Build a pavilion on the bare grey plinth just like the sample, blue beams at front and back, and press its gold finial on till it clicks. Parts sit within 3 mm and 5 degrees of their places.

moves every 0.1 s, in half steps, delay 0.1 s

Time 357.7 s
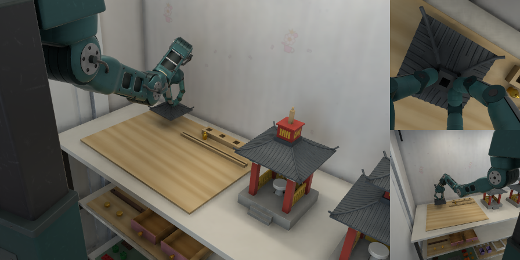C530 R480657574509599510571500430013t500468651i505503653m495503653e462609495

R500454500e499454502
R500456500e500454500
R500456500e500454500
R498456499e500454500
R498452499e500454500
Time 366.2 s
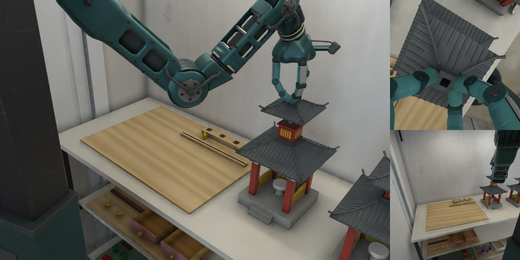C530 R558600462508599488431497427013t500468651i505503653m495503652e492584443

R503500499503500504500i474485480
R501504498
R500506500
R499506502
hold
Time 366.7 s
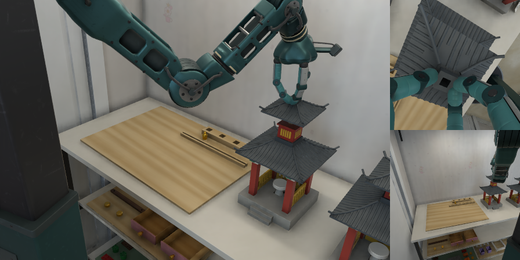C530 R558601462506599490431496427013t500468651i505503653m495503652e492584443

R500502500
hold
hold
hold
R500504500499500502500
R499512502497500505500
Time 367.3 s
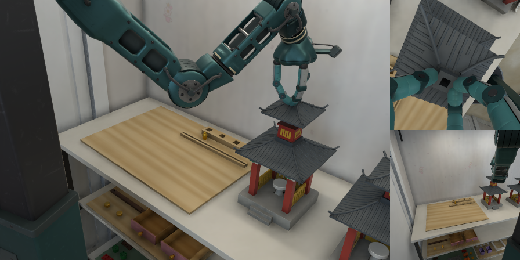C530 R558601462506599490431496427013t500468651i505503653m495503652e492584443

R499518502
R500522500
R498524499
R496524500
R496518500
